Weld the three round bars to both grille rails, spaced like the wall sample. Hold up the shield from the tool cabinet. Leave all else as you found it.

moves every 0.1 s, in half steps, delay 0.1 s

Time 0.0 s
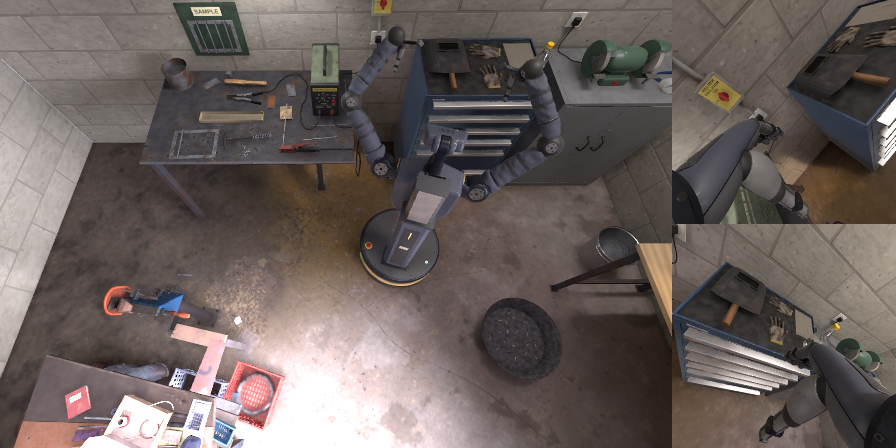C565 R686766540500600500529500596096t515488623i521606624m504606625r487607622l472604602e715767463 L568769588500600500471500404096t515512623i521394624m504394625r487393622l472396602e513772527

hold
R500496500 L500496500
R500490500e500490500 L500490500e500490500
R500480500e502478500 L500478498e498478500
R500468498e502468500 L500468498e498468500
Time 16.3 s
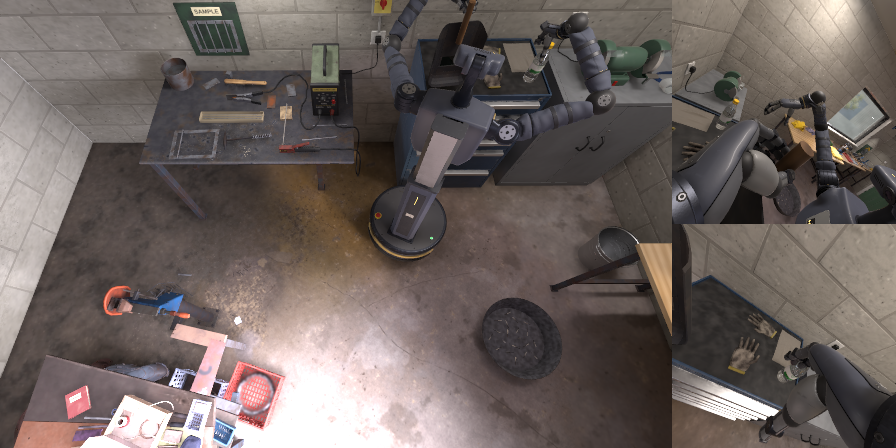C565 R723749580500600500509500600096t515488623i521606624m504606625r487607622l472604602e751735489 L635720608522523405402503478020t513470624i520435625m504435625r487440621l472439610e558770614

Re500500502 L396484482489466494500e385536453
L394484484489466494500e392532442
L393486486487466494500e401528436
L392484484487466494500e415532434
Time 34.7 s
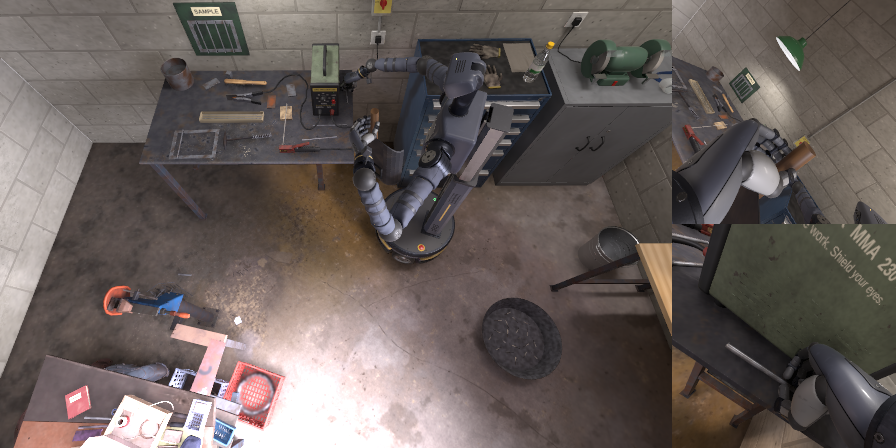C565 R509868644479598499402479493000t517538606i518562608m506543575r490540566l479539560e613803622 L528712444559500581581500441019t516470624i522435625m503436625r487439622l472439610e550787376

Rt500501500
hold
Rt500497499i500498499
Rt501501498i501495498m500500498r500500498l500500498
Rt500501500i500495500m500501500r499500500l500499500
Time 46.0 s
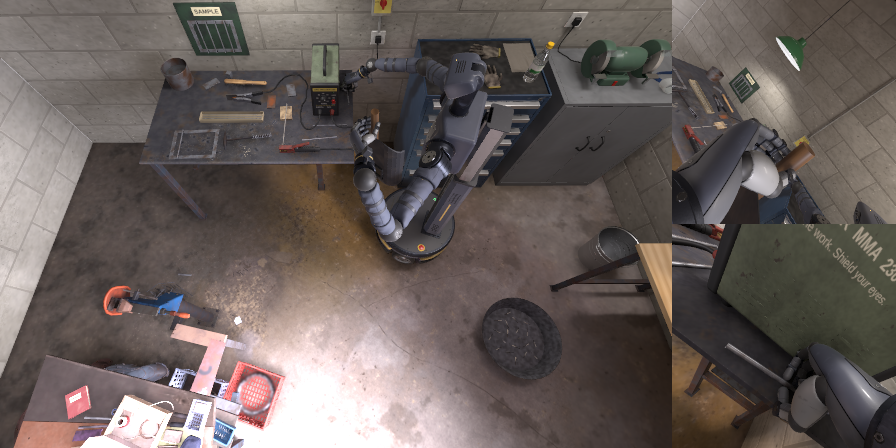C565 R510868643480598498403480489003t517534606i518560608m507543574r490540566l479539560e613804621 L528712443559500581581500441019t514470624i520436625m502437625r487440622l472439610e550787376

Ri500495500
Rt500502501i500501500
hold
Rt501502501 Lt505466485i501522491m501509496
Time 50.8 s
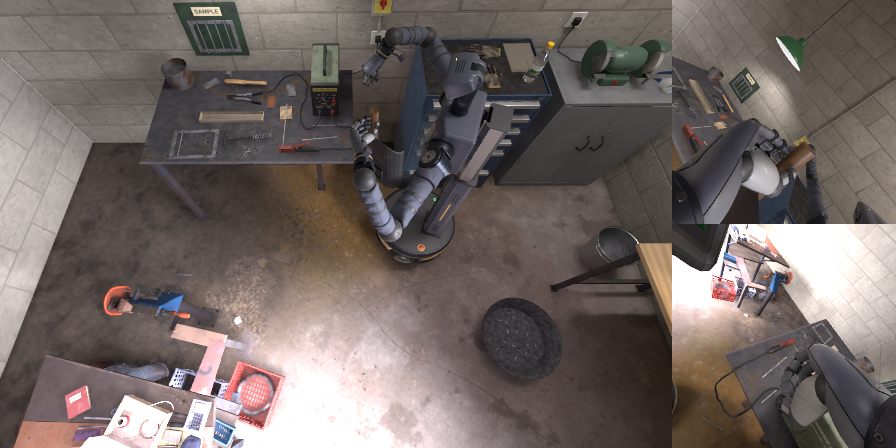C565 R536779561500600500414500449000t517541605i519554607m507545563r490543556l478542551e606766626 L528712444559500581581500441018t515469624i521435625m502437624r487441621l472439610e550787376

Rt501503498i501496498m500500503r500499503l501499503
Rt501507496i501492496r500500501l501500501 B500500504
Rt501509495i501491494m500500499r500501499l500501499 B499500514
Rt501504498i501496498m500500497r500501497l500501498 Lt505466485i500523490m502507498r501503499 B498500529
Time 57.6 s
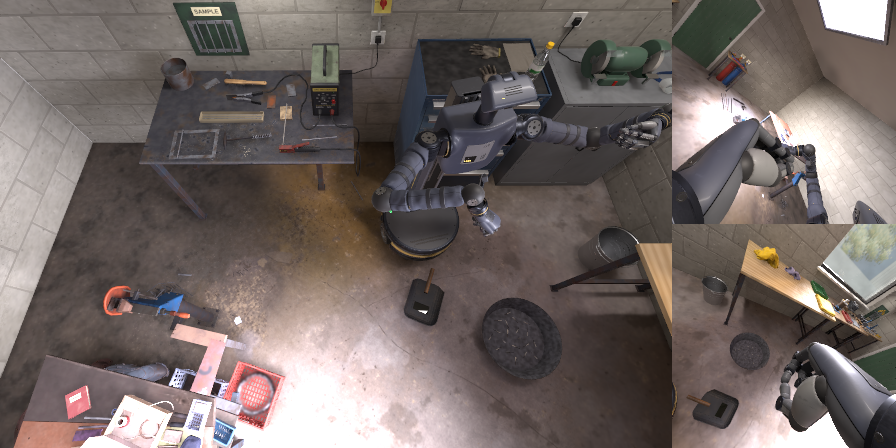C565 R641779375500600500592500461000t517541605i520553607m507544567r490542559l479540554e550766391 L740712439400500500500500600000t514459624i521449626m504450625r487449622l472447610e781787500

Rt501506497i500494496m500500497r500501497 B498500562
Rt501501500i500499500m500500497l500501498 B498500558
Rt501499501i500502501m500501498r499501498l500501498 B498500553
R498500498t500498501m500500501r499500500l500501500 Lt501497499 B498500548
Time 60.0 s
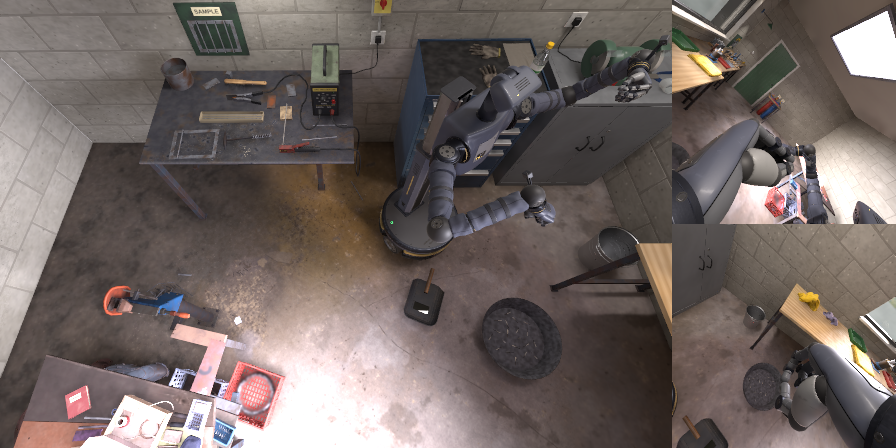C565 R685779386500600500600500498000t517541605i520553607m507544566r490542559l479541553e591766367 L753712482407500462462500593000t515459624i522449626m504450625r487449622l472447610e769787550

Rt500504498i499496498m500500497r500501497l500501498
Rt500499501i498501501m500500497l500501498
Rt501498501m500501499 Lt501496499
Ri500501500m500500501r500500501l500500501 Li499503499
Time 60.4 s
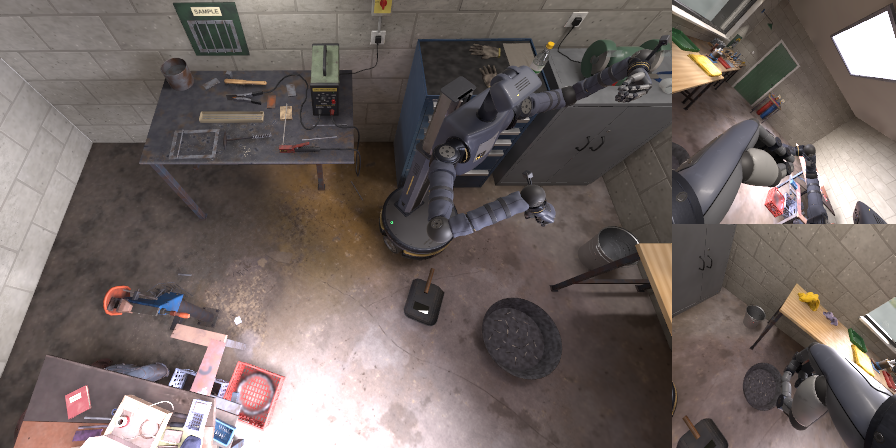C565 R685779386500600500600500498000t517541605i520553607m507544563r490543557l478541552e591766367 L753712482407500462462500593000t515459624i522449626m504450625r487449622l472447610e769787550

Rm500500503r500499502l501499502
Rt501503498i501497498m500500503r500499503l501499503 Lt501497499i499503499
Rt501508495i501492495r500499501l501500501
Rt502510494i502491494m500500499r499500499l500501499
Rt501506497i501494497m500500497r499501497l500501498
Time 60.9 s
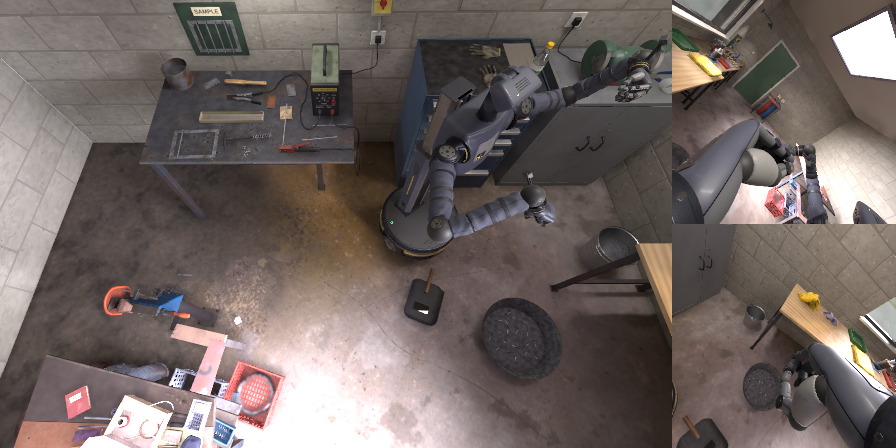C565 R685779386500600500600500498000t517541604i520552606m507544567r490542559l479541554e591766367 L753712482407500462462500593000t515459624i521449626m504450625r487449622l472447610e769787550

Rt501501500i501499500l500500498
Rt501498501i501501501m500501497r500501498l500501498
Rm500500501r500500501l501500500
Rt500499500m500499503r500499502l501499502
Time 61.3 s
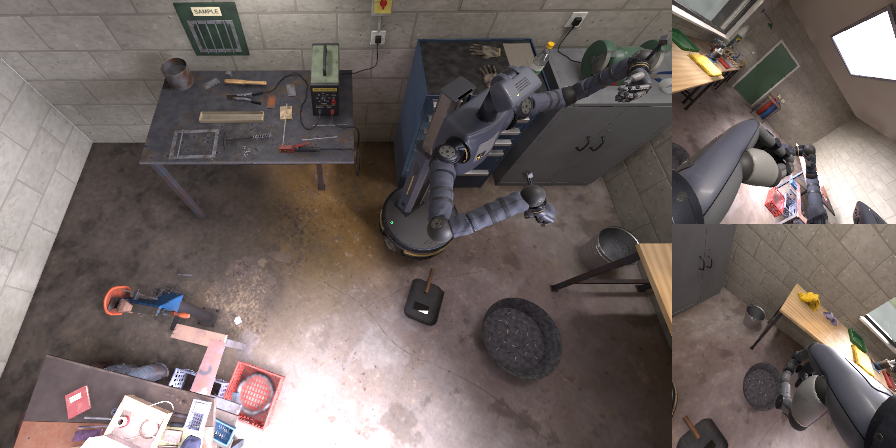C565 R685779386500600500600500498000t517540605i520553607m507545563r490543556l478542551e591766367 L753712482407500462462500593000t515459624i521449626m504450625r487449622l472447610e769787550

Rt500504498i500497498m500499504r500499503l501499503
Rt501508495i501493495m500500501r500500501l500499501
Rt501510495i501491494m500501499r500501499l500500499
Rt501504498i500496498m500500497r500501497l500501498
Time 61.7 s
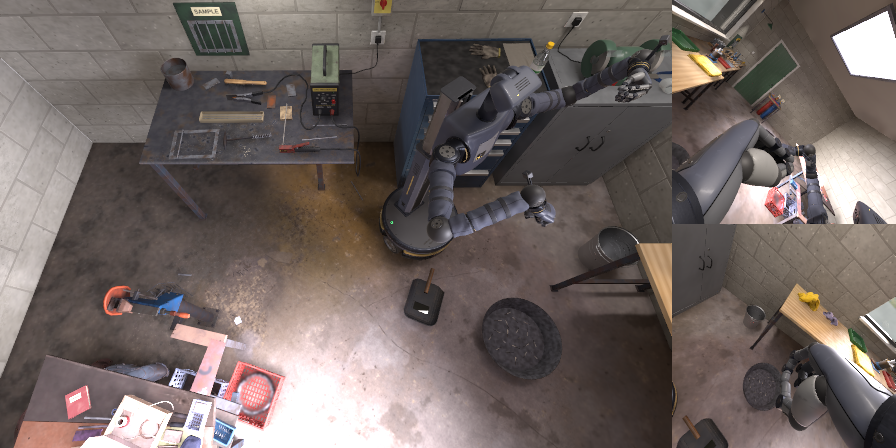C565 R685779386500600500600500498000t517542604i522551606m507544566r490542559l478540554e591766367 L753712482407500462462500593000t515459624i521449626m504450625r487449622l472447610e769787550

Rt500499501i498501501m500500497l500501498
Rt501498501i500502501
Rm500500501r500500501l501500501
Rt501501499i500499499m500500503r500499503l501499502
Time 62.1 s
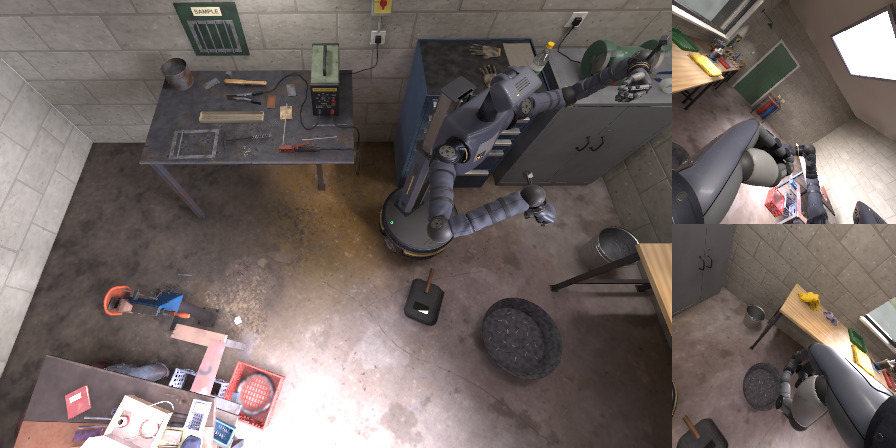C565 R685779386500600500600500498000t517540605i520553607m507544563r490543556l478541551e591766367 L753712482407500462462500593000t515459624i521449626m504450625r487449622l472447610e769787550

Rt501506497i501494497m500500503
Rt501510494i501490494m500500501r499500500
Rt501507496i501493496m500501498r500501498l500501498
Rt501502499i500498499m500500497r500501497
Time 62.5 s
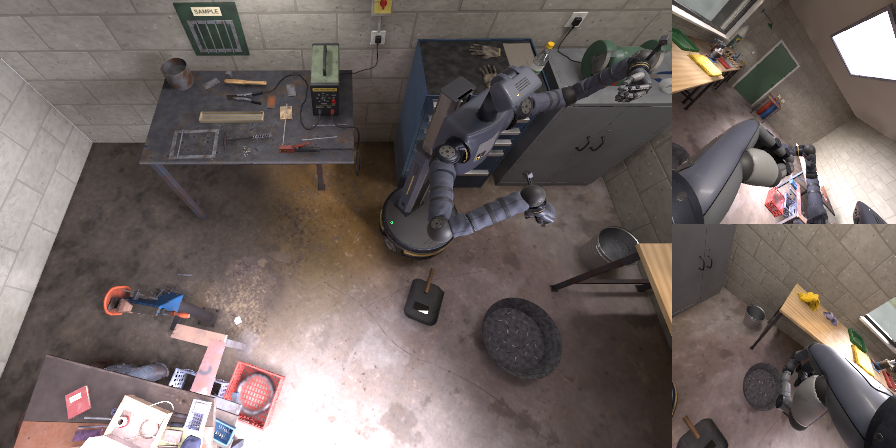C565 R685779386500600500600500498000t517542604i522551606m507545565r490542558l478541553e591766367 L753712482407500462462500593000t515459624i521449626m504450625r487449622l472447610e769787550

Rt500498501i498502501m500500497l500501498
Rm500500501r499500500l500500501
Rm500500503r500499502l501499502
Rt500501499i500499499m500499504r500499503l501499503
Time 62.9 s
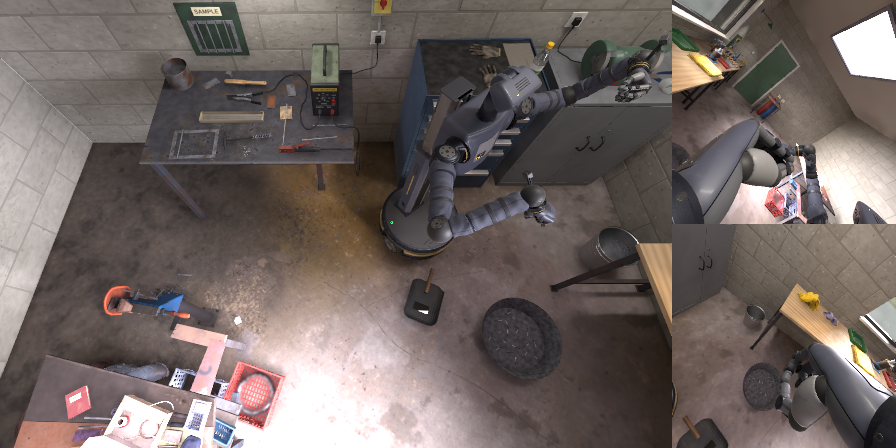C565 R685779386500600500600500498000t517540605i520553607m507545564r490542557l478541552e591766367 L753712482407500462462500593000t515459624i521449626m504450625r487449622l472447610e769787550

Rt501506497i501494497
Rt501509495i501494496m499500500r500501500l501500500
Rt501506499i500497501m500500501r500500499l500500499
Rt501494511i498512515m500498516r500495506l501498502
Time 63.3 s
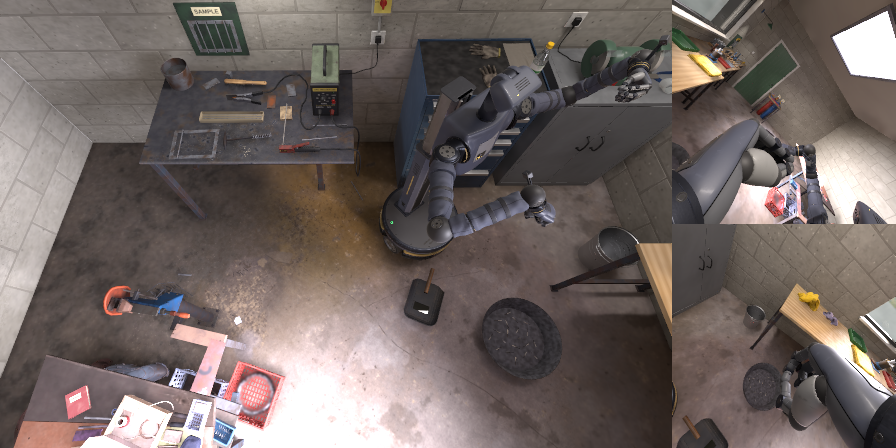C565 R685779386500600500600500498000t517542605i520552607m506544567r490542559l479541553e591766367 L753712482407500462462500593000t515459624i521449626m504450625r487449622l472447610e769787550

Rt495469520i499537520m498517545r499500536l503495519 Li500502499
Rt498452517i501548513m497551554r496534560l500509545
Rt498459507i503539500m498562536r495560551l494545550 Lt501497498
Rt501477498i502518496m500544511r498563522l491567526
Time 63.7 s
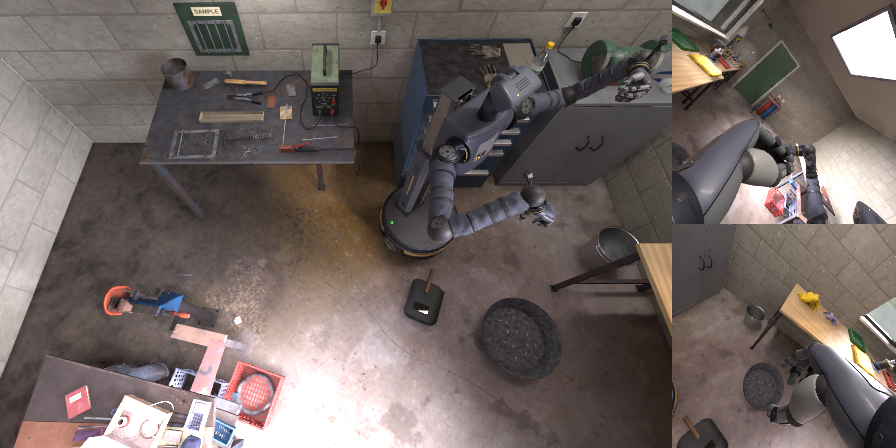C565 R685779386500600500600500498067t514504626i520596627m504576622r488556613l479540591e591766367 L753712482407500462462500593000t515459624i521449626m504450625r487449622l472447610e769787550

Rt500489497m501518500r501530503l495549503
Rm500505500r502512498 Lt501496500i500503499
Rt500498500i500503499m500502500r501506499l499508496 Lt501496500
Rr500505499l499505497
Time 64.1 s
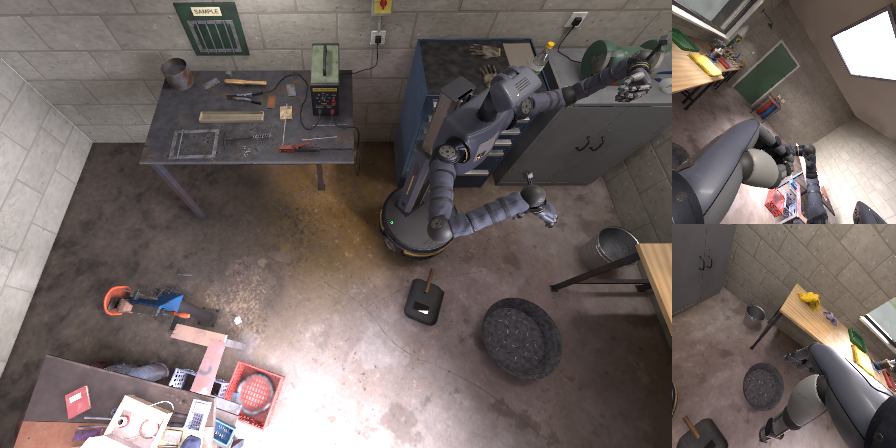C565 R685779386500600500600500498096t515487623i521602625m504606626r488603622l473600605e591766367 L753712482407500462462500593000t515459624i521449626m504450625r487449622l472447610e769787550

R500502500
R504506497i500503499
R508510497502500498500l501500500
R511516494l501499501e506520497
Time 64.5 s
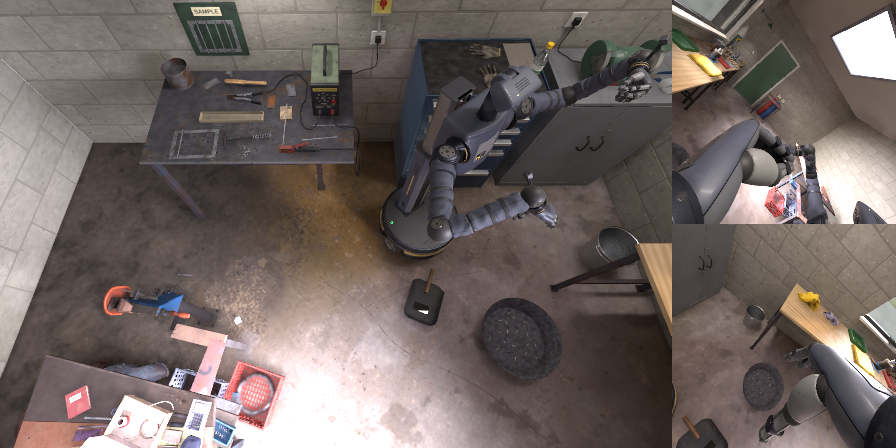C565 R686780386500600500600500498096t515488623i521605625m504606625r488607622l472604602e591766367 L753712482407500462462500593000t515459624i521449626m504450625r487449622l472447610e769787550

R515522492501498496500e510532496
R519528491503498495500l500501500e510534496
R523534490503498493500t500499500e506534499
R524540488503498493500e506544499
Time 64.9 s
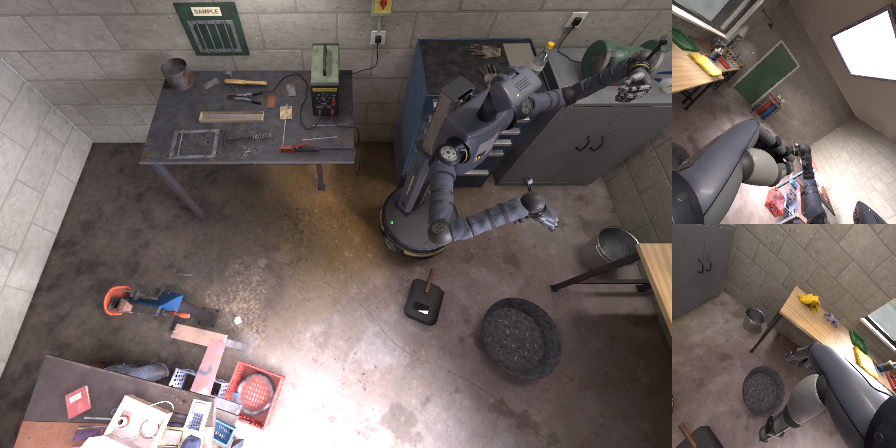C565 R689785384503600502600497499096t515488623i521606624m504606625r488607622l472603603e593771367 L753712482407500462462500593000t515459624i521449626m504450625r487449622l472447610e769787550

R524546488503500493500e508550501
R524552486505500493500e511560504
R526558486505500491500e507562507
R524566484505502491500e500564510
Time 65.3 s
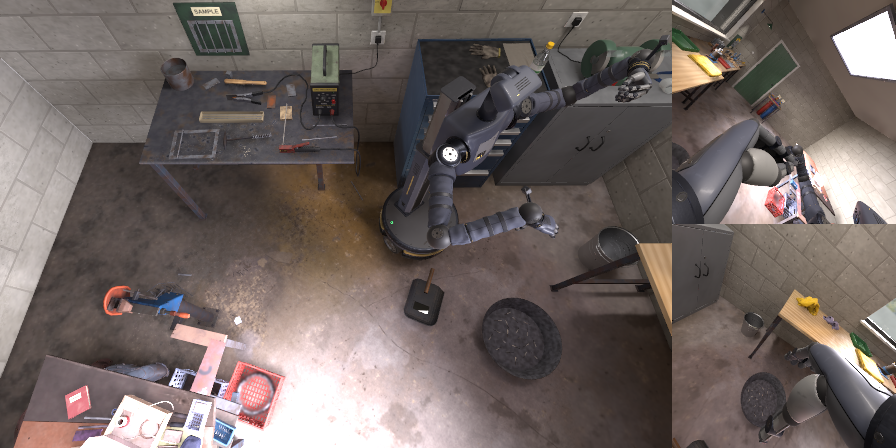C565 R696797381509599506600491499096t515487623i521606624m504606625r488607622l472603603e596785367 L753712482407500462462500593000t515459624i521449626m504450625r487449622l472447610e769787550

R522572484505504491500e498568514
R518576485505504491500e499576520
R514582486503506491500e496578527
R510588486503508491500e491578532
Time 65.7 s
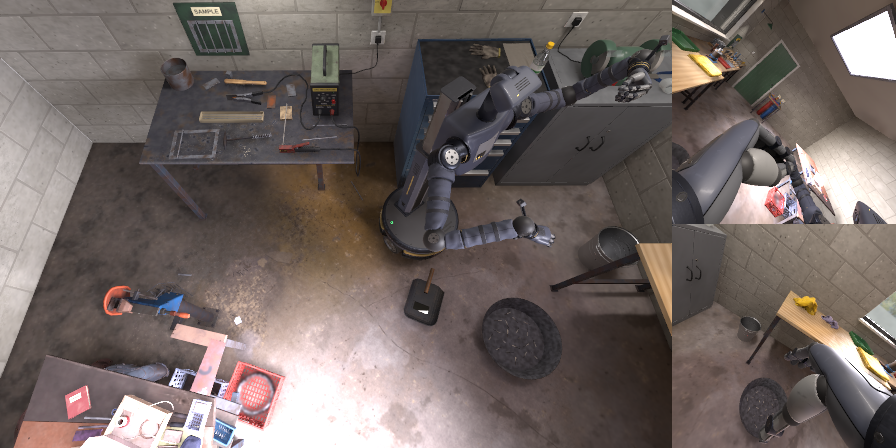C565 R700812378515599509599485496096t515488623i521606624m504606625r488607621l472603603e596797370 L753712482407500462462500593000t515459624i521449626m504450625r487449622l472447610e769787551

R504594487503508493500e485576537
R498600488503510495500e482576543
R490602489501510496500e477574550
R482606491502512498500e472570555
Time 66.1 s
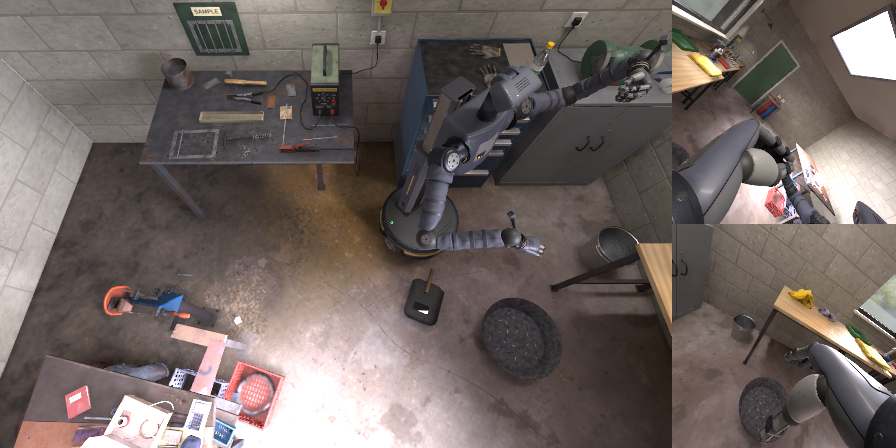C565 R700835375520597510597481489096t515488623i521606624m504606625r488607621l472603603e591818381 L753712482407500462462500593000t515459624i521449626m504450625r487449622l472447610e769787551

R475608494502512500500e471566559
R467608499500512502500e467560564
R458608501499514504500e464554566
R452608503497514505500e462546567
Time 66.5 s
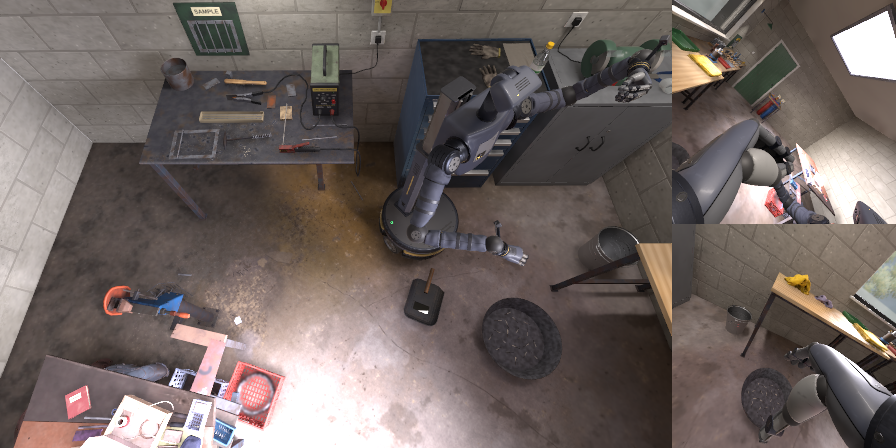C565 R694856374521597509596481480096t515488623i521606624m504606625r488607621l472603603e586828391 L753712482407500462462500593000t515459624i521449626m504450625r487449622l472447610e769787551

R447604508497512507500e460540569
R441598511497512509500e462534569
R435594514498510510500e462526567
R434588516496510511500e461520565
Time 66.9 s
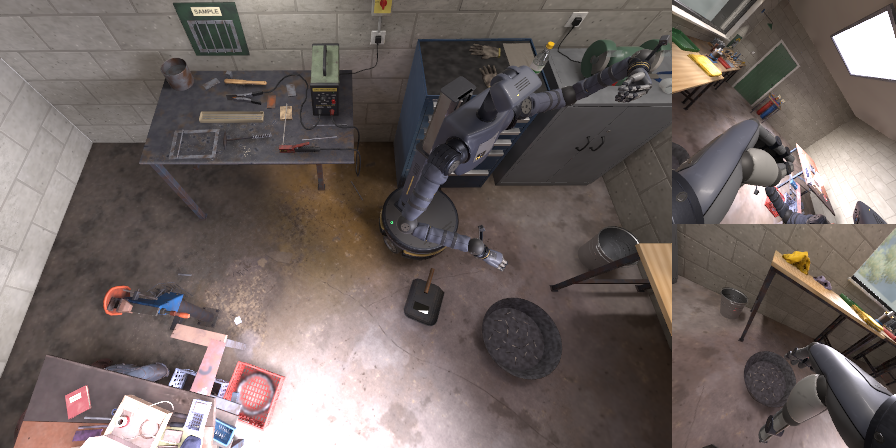C565 R682878376516599505595486471096t515488623i521606624m504606625r488607621l472603603e578837406 L753712482407500462462500593000t515459624i521449626m504450625r487449622l472447610e769787551

R434580520496510511500e465514560
R434572520498508510500e466510556
R438564520498506510500e471506551
R442554519498504510500e475504544
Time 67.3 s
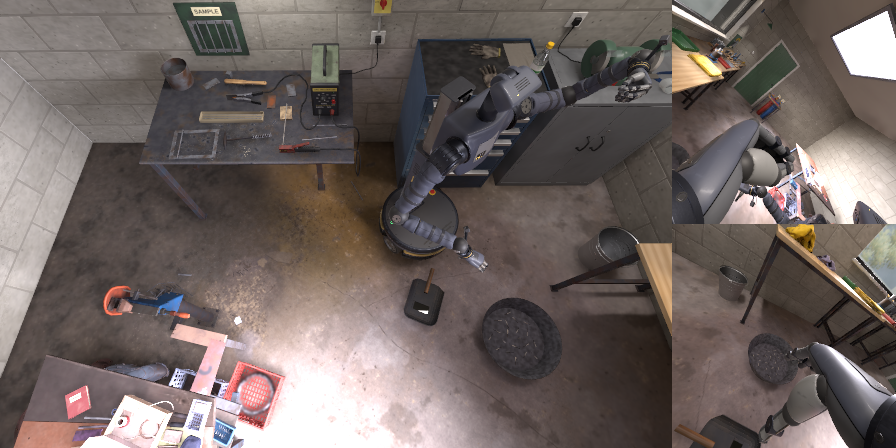C565 R667895380509600502594492466096t515488623i521606624m504606625r488607622l472603603e570840419 L753712482407500462462500593000t515459624i521449626m504450625r487449622l472447610e769787551

R448546518498504510500e478500540
R456538517497504509500e481498533 Lt501497498
R464530514497502507500e486498524
R473520510499502506500e491500518
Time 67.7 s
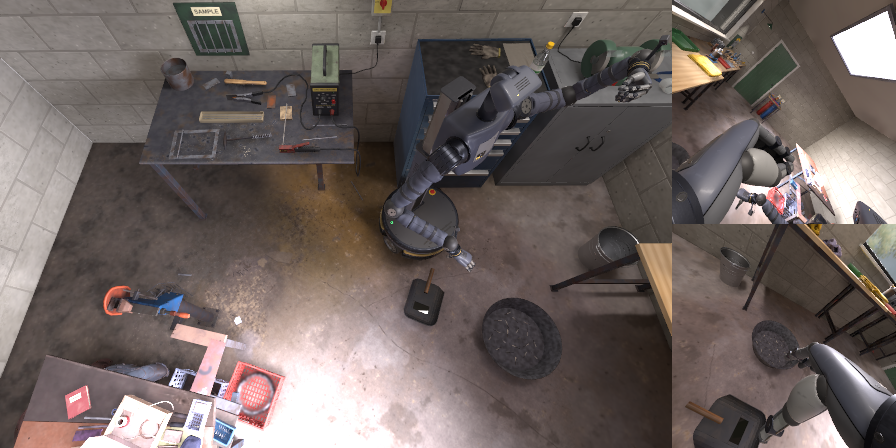C565 R656905384502600500593498463096t515488623i521606624m504606625r488607622l472603603e565840428 L753712482407500462462500593000t515459624i521449626m504450625r487449622l472447610e769787551

R485512506e496500511 Lt501496500
Re499500504 Lt501496500
Lt501496499
hold
